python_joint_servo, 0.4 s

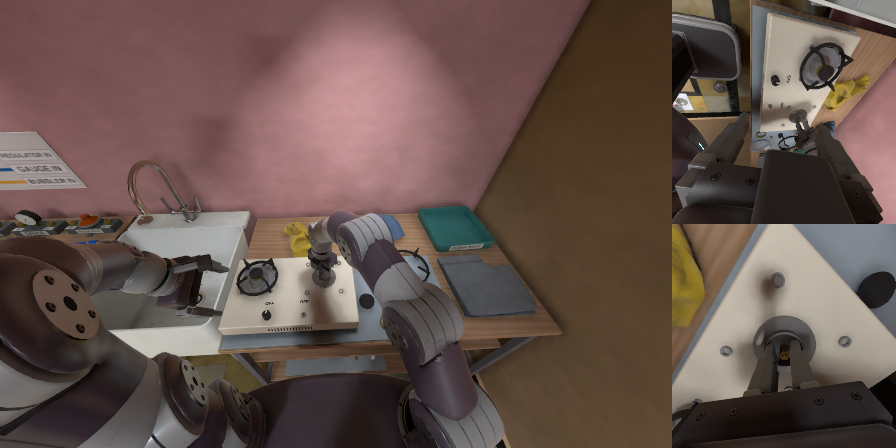R joints -25 45 24 66 0 44 -115, 505 17 111, 0 0 -100, -64 -77 0, 21. L joints 38 0 -6 138 34 51 29, 319 268 331, 30 -32 -90, 95 3 30, 94. Torso joints 743. Base. Camera 24 -3 824, 72 -4 -69, -5 -100 0
right.servo_j([-0.436, 0.789, 0.414, 1.160, -0.007, 0.776, -2.008])
right.gripper.move(0.021)
left.servo_j([0.659, -0.004, -0.105, 2.404, 0.589, 0.891, 0.503])
left.gripper.move(0.094)
torso.move(0.743)
base.move(0.000, 0.000, 0.000)

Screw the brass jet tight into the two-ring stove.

right.servo_j([-0.437, 0.785, 0.416, 1.164, -0.010, 0.771, -2.317])
right.gripper.move(0.009)
